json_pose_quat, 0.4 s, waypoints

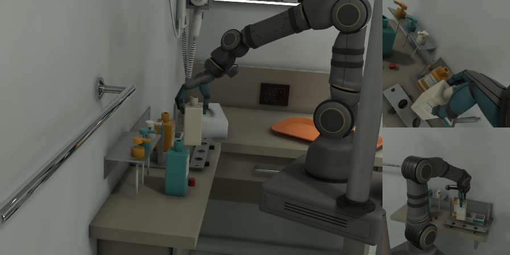R 427 116 144, -1 0 -100, 83 56 -1, 44, tips 12 10 105, 18 66 105, 3 67 105. Base. Camera -360 1397 571, 50 -81 -30, -84 -54 5
{"arm": {"position": [0.427, 0.116, 0.144], "rotation": [0.005, -0.469, -0.883, 0.001], "gripper": 0.044, "thumb": [0.012, 0.010, 0.105], "index": [0.018, 0.066, 0.105], "middle": [0.003, 0.067, 0.105]}, "base": [0.000, 0.000, 0.000]}

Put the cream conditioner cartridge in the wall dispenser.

{"arm": {"position": [0.504, 0.122, 0.142], "rotation": [0.003, -0.536, -0.844, 0.000], "gripper": 0.029, "thumb": [0.015, 0.045, 0.095], "index": [0.017, 0.044, 0.099], "middle": [0.003, 0.054, 0.102]}}
